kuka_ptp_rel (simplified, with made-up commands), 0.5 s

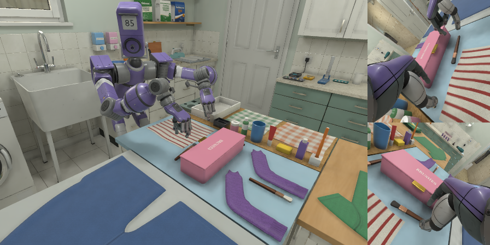R joints 104 9 -39 75 37 -87 17, 682 -8 98, 3 2 -100, 92 39 3, 24, tips 15 19 125, 16 72 126, 6 44 74, -10 40 66. L joints 111 55 -63 111 60 -73 26, 598 193 101, 16 11 -98, -90 41 -11, 22, tips 15 -21 124, 15 -71 125, 6 -44 74, -10 -40 66. Torso joints 271. Base. Camera 1348 -424 542, -76 48 -45, 52 85 3

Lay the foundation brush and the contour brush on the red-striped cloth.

R: PTP_REL {A1 -0.46, A2 -1.62, A3 -0.85, A4 -3.39, A5 -1.17, A6 2.98, A7 -0.55}
R: GRIP(8.6)
R: SET_thumb({thumb_x 0.0, thumb_y 8.6, thumb_z -1.5})
R: SET_index({index_x 0.3, index_y -6.6, index_z -1.6})
R: SET_middle({middle_x 0.0, middle_y -0.1, middle_z -1.0})
R: SET_ring({ring_x 0.0, ring_y 0.0, ring_z -1.0})
L: PTP_REL {A1 0.87, A2 2.29, A3 -0.65, A4 -7.81, A5 10.48, A6 10.64, A7 -28.03}
L: GRIP(7.5)
L: SET_thumb({thumb_x 0.0, thumb_y -5.5, thumb_z -0.9})
L: SET_index({index_x 0.1, index_y 4.7, index_z -0.9})
L: SET_middle({middle_x -0.3, middle_y -0.2, middle_z -1.2})
